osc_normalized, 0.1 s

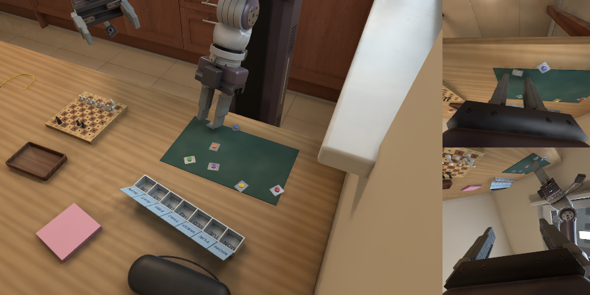R 408 -54 169, 39 92 -7, -91 40 9, 94. L 388 192 29, 40 -1 -92, 2 100 0, 32. Camera 794 519 500, -54 -40 -74, -59 81 0

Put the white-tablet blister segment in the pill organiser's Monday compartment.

[0.000, 0.000, 0.000, 0.000, 0.000, 0.000, -1.00, 0.004, 0.000, -0.013, 0.000, 0.000, 0.000, 0.32]
